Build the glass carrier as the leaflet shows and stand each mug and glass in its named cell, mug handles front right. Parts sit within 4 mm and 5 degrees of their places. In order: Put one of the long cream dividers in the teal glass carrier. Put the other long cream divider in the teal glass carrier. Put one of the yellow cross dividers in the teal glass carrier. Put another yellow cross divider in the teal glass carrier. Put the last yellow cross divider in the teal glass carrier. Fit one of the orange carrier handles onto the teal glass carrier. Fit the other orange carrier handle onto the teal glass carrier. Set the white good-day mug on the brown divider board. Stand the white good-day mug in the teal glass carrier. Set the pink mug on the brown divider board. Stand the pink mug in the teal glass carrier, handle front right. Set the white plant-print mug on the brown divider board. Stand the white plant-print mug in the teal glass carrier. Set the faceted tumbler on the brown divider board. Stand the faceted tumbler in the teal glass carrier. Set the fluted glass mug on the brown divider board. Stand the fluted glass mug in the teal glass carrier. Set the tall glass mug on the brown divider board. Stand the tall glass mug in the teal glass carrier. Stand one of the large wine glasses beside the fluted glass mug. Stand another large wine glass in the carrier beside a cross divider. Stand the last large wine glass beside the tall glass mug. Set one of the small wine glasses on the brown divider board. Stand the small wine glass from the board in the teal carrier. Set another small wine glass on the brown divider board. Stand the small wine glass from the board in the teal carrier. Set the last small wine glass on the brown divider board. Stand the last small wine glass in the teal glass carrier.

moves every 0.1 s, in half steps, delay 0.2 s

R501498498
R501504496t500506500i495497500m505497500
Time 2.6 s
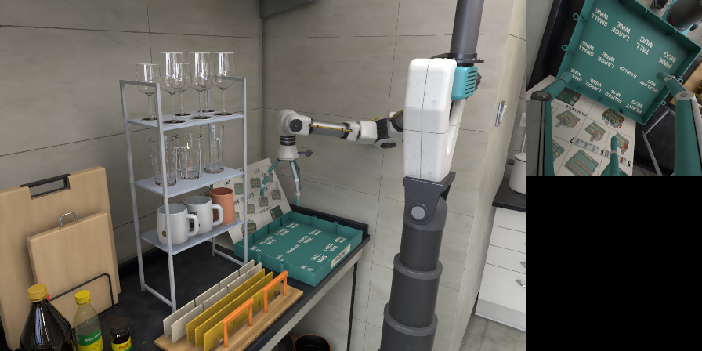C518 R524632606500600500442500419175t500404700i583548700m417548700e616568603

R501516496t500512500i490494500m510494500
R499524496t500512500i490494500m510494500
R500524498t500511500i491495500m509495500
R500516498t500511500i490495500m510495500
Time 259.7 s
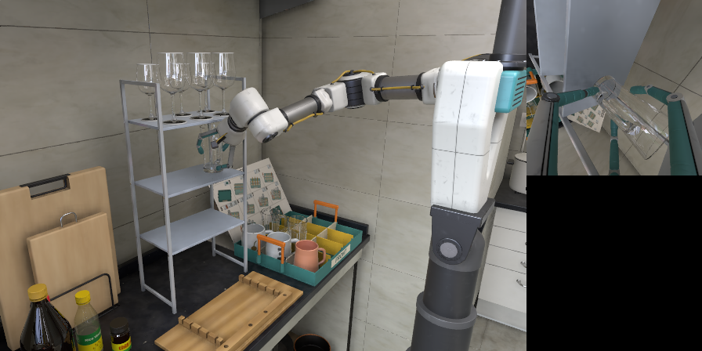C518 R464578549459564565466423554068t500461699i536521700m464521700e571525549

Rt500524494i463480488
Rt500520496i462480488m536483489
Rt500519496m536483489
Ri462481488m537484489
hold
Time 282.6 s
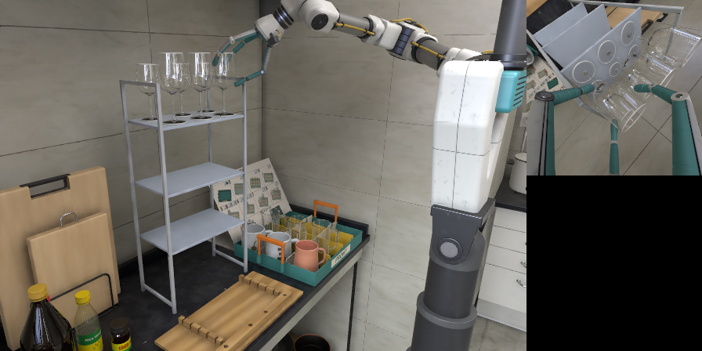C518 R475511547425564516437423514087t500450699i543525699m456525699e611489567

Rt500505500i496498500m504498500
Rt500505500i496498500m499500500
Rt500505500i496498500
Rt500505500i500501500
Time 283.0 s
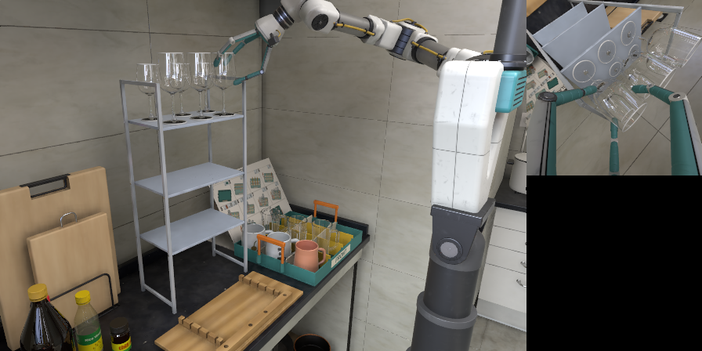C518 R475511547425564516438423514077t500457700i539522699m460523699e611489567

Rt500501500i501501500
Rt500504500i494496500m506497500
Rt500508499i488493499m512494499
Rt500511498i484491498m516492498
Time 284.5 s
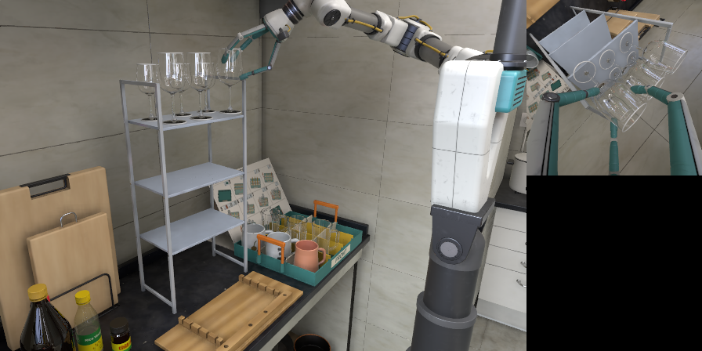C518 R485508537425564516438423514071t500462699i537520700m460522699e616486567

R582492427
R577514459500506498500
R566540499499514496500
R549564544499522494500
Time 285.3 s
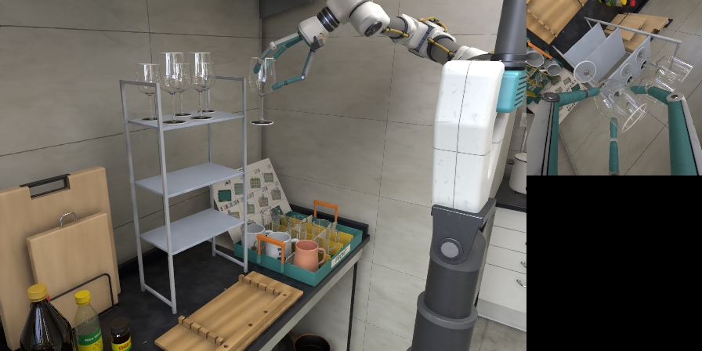C518 R506520537430566526439425524070t500462699i537521699m460522699e629491570

R524586591499524494500
R522588591499524496500
R521590590499522496500
R523590587500520498500i485495498m516494498e544546504
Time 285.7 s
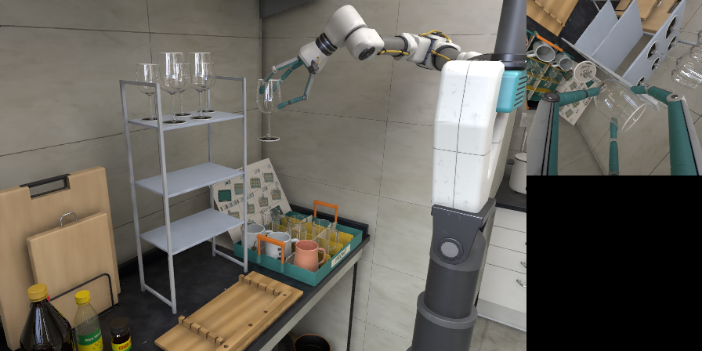C518 R510534553435568534441427533070t500462699i536521699m460522699e636500572

R523592587500516498500
R523592587500514498500
R522596585500512498500
R522596583500510498500
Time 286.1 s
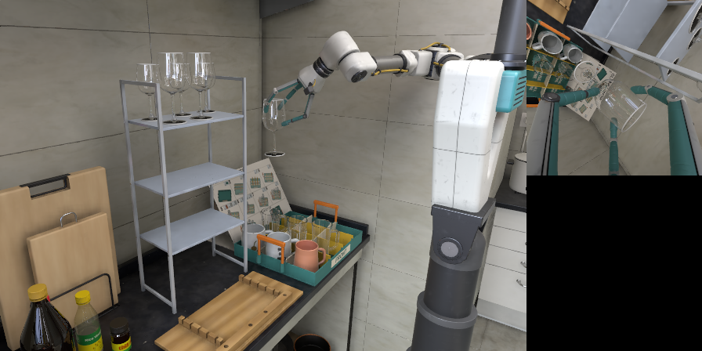C518 R514551570441569541444428541070t500463699i536521699m460522699e642508573

R522600583500508498500
R521600581500506500500e534534496
R523600581
R523600579
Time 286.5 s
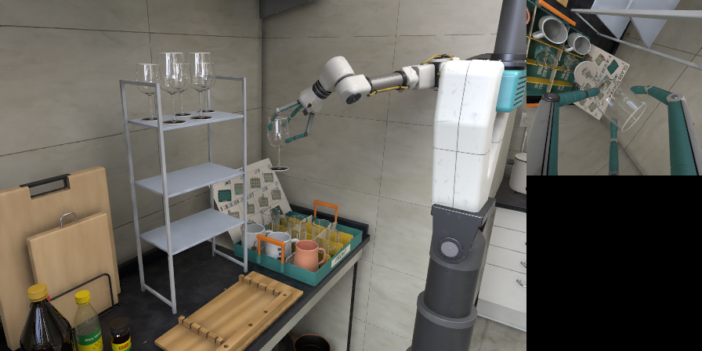C518 R518569586444571544445429545070t500463699i536521699m460522699e648516573

R521600579502502500500
R521604579
R520602577
R520602577e501528498
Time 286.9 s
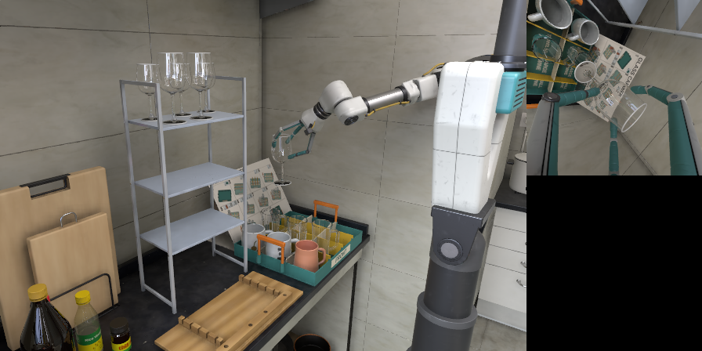C518 R522588601445571545446429546070t500463699i536521699m460522699e651522572

R522602577500502502500
R519606572t500507499i484495497m517495498
R517610562
R512610540
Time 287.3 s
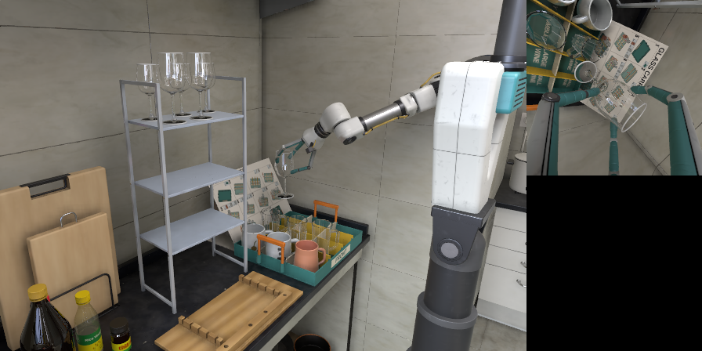C518 R525607615445571545446429546070t500463699i536521699m460522699e650528571

R507604521
R503582505
R501556498t500506499
R501526496
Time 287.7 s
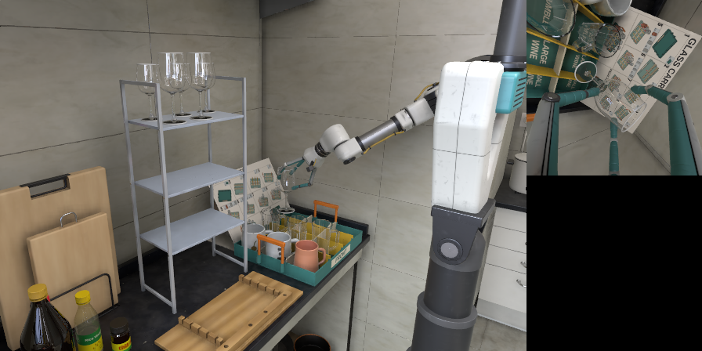C518 R527626623445571545446429546070t500463699i536521699m460522699e646537570

hold
R501500496
hold
hold
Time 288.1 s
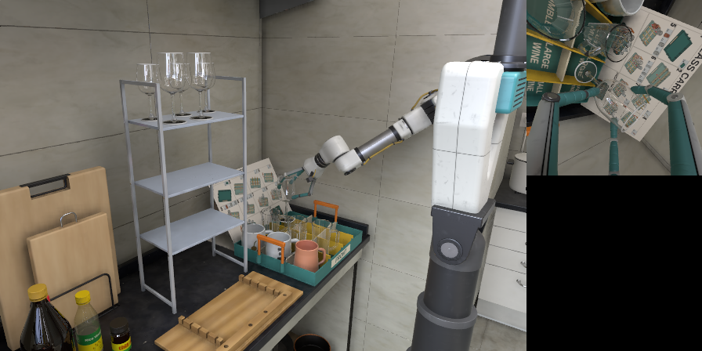C518 R527632623445570545447429546070t500463699i536521699m460522699e646540570

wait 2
R501494498
R500494498m517495497
Ri483496497e494492501
R500494498
Rt500505499
Ri484496497m516495498
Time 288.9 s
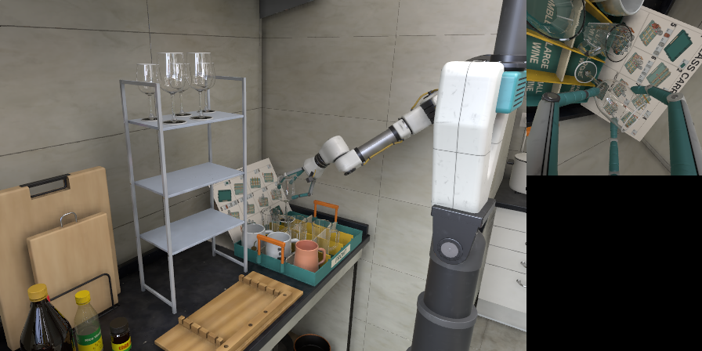C518 R527632623445570545447429546070t500463699i536521699m460522699e645539570

hold
R503504495502500501500m517495498
R506516490510500506500i483495497
R508532490510500508500
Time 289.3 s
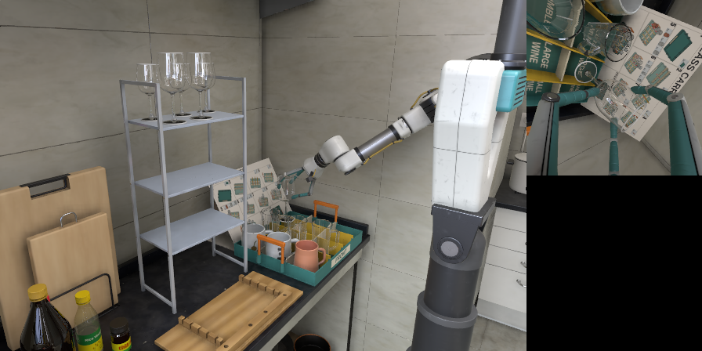C518 R527633623445570546447428546070t500463699i536521699m460522699e645539570

R506544490510500506500
R503548495
R501552496t500505500
R499544496
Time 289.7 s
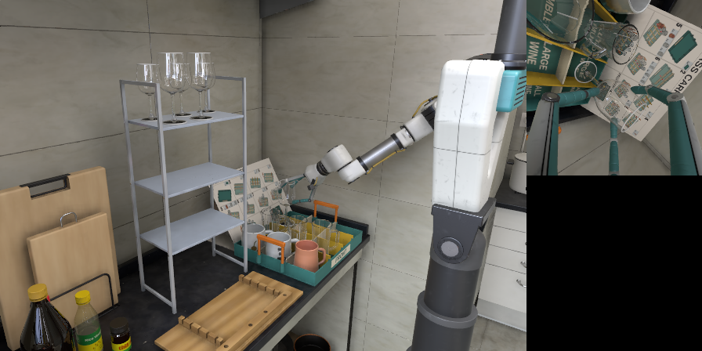C518 R528639623443566549449425542070t500463699i536521699m460522699e646546568

R501536498
R499524496
R501520496m517496497
R501512496
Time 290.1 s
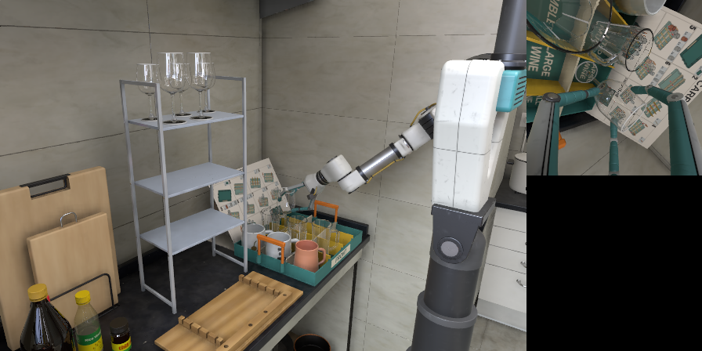C518 R528647623443566549449425542070t500463699i536521699m460522699e644552566

hold
Rt500503500i492498499m509498499
R499498496t500499500i500499500m500499500
Ri501500500m499500500
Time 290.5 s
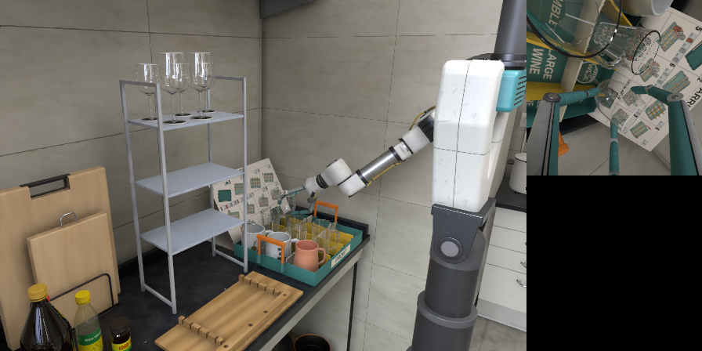C518 R528649623443566549449425542072t500463700i537522699m460523699e644554565

Rt500498500i501501500m499500500
Rt500497500i501501500m499501500
Rt500497500i502501500m498501500
Rt500489500i507504500m493505500
Rt500489500m493505500
Ri504502500
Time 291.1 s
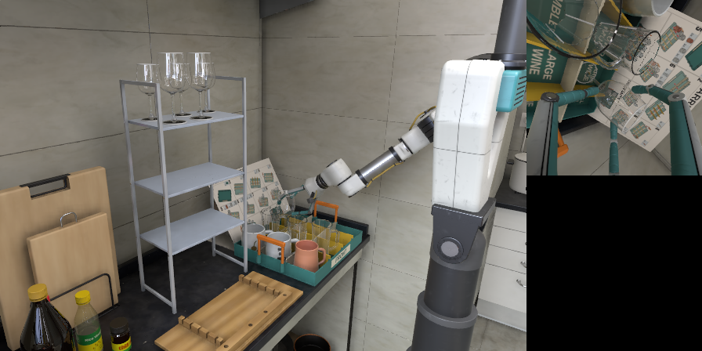C518 R528649623443566549449425542078t500459699i539523699m456524699e643554565

Rm500501500
Rm503499500
Rm504498500
hold
hold
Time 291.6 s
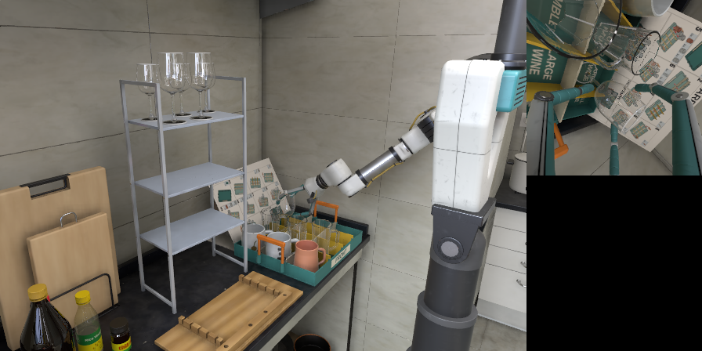C518 R528649622443566549449425542092t500449699i545526699m452528699e643554565

hold
R512484489
R524470478
R536454469e545462510
R540446462t500501500i499500500
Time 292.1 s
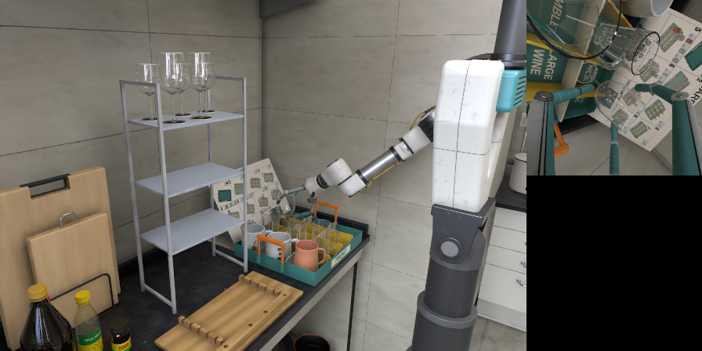C518 R530647621443566549449425542091t500449699i545526699m454527699e646552565

R537438456m502499500
R527432448
R506420439
R483410428
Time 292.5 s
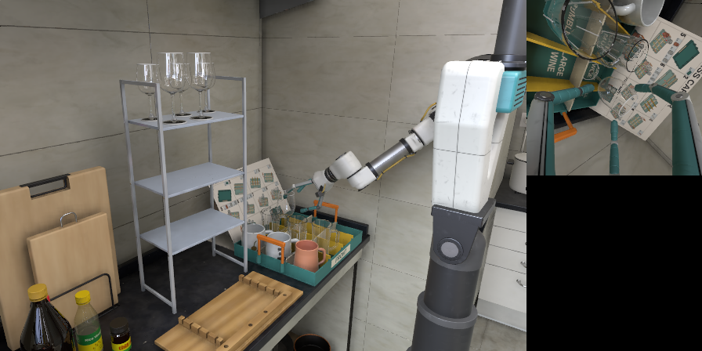C518 R536637614443566549449425542089t500449699i544526699m456526699e655545567

R467402420
R462400417e496468509
R463398414e490468511
R464398416
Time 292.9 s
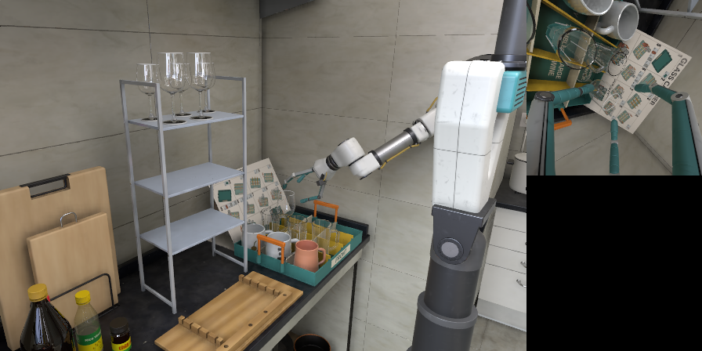C518 R532621601443566549449425542089t500449699i544526699m456526699e657539568

R463398414
R461398415500498500500
R461398415
R464398416e462478511
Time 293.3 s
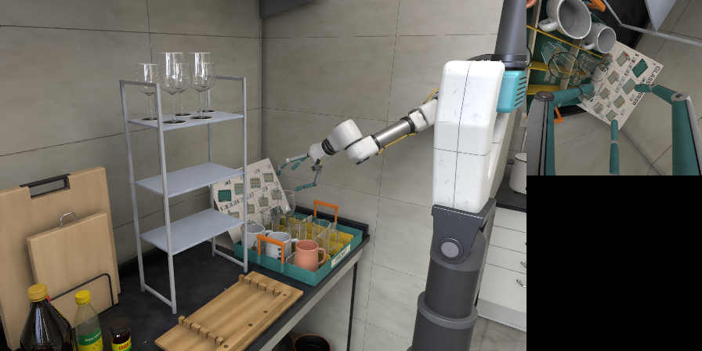C518 R524602585442566549449425542089t500449699i544526699m456526699e653535570

R461398415e449476512
R464398416e443474511
R461398415e437474511
R464398416e430472508
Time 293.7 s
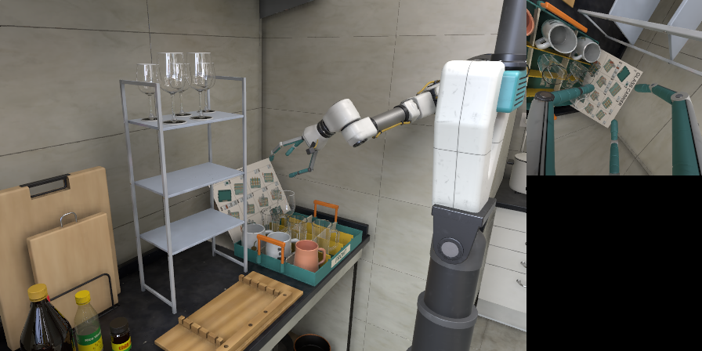C518 R518584571442566549449424541089t500449699i544526699m456526699e643532572

R464398416e421468504
R463400414e418464503
R461398415e416460499
R461398415e412454494
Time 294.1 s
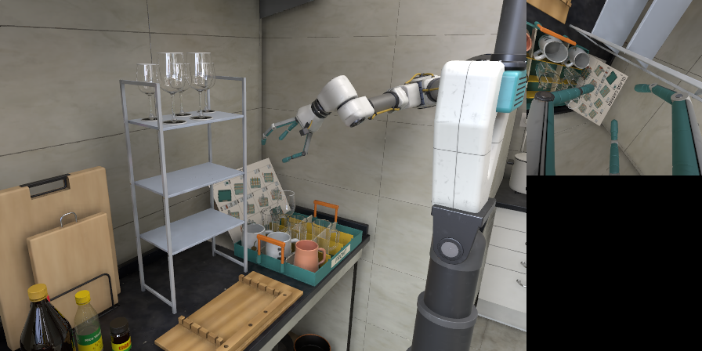C518 R511566556442566549449424541089t500449699i544526699m456526699e628526573

R462396417500498500500e411448488
R460396417500496500500e418444484
R459398421500492500500e426444484
R455398424500488500500e433440479
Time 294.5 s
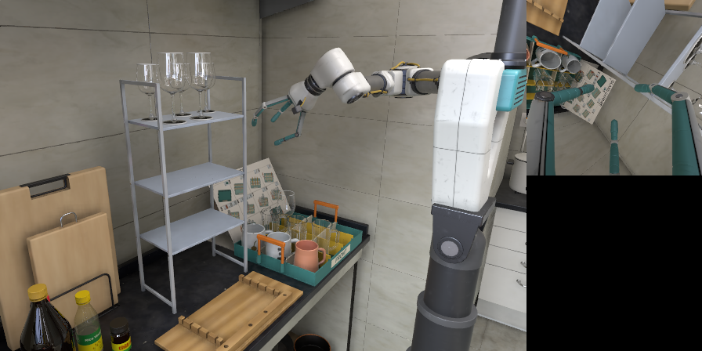C518 R504548542441565548449424541089t500449699i544526699m456526699e611517571

R452398427500486500500
R449396430500482502500
R445396433500480502500
R444398437500476502500
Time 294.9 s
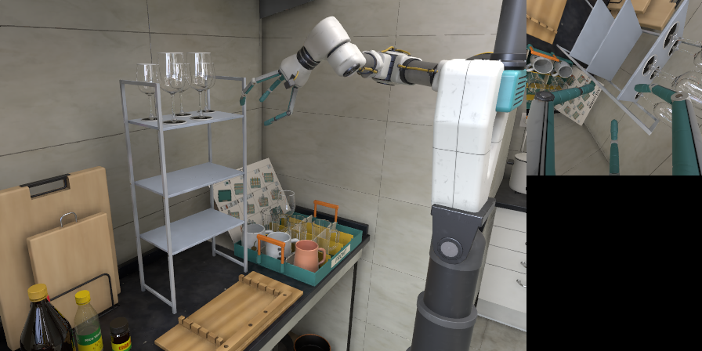C518 R495531529437565542445424536089t500449699i544526699m456526699e598507566

R445404441500476502500e468450477
R451412448500478502500e475454479
R461432458500484502500e482464484
R474452469500488502500
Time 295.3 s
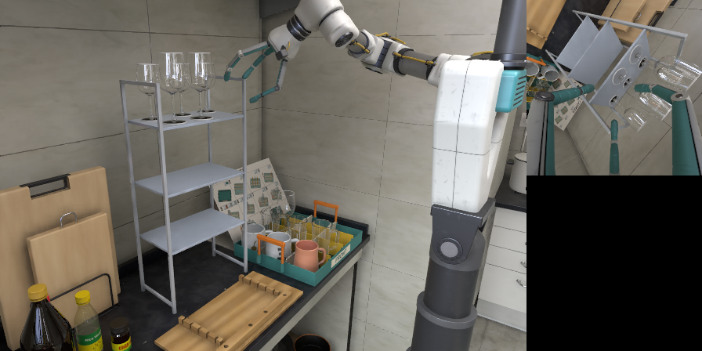C518 R485514519432565533442424528089t500449699i544526699m456526699e591497561

R488476482
hold
hold
hold
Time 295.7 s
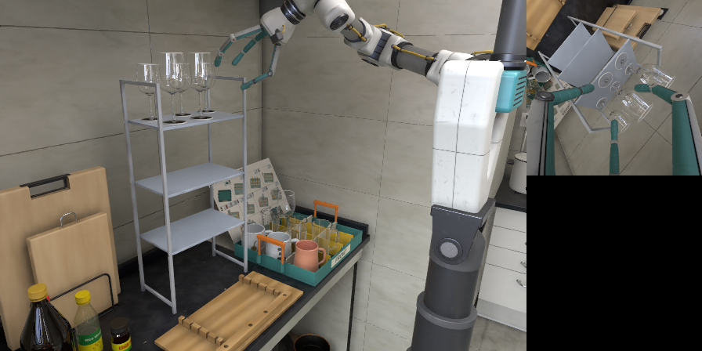C518 R482510517430564531441424526089t500449699i544526699m456526699e589494559

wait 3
R501500496
hold
hold
R499498494
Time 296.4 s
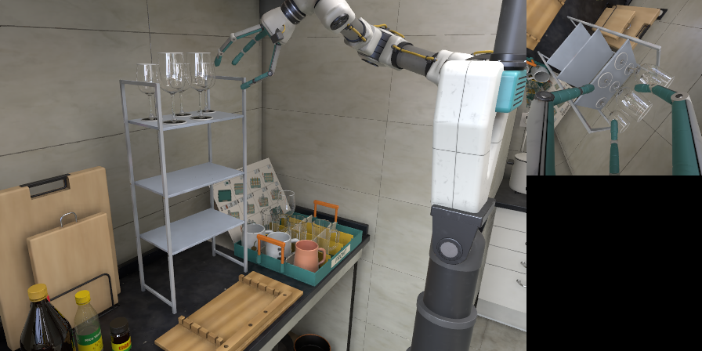C518 R482510517430564531441423526089t500449699i544526699m456526699e589494560

hold
hold
R487498505
R472500513500502500500
R456500523
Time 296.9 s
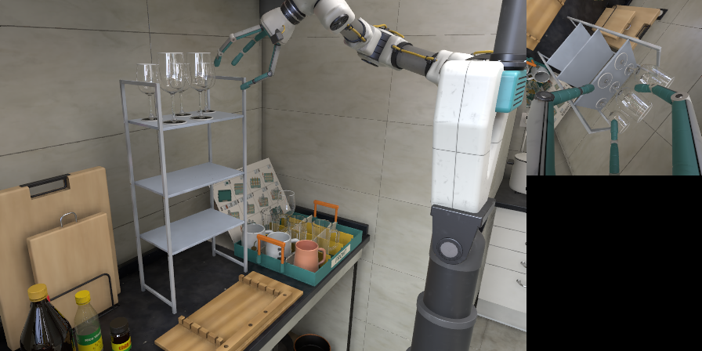C518 R482510516430564531441423526089t500449699i544526699m456526699e588494559

R447502527500504502500
R443500530500504502500
R445500527500504502500
R450498524
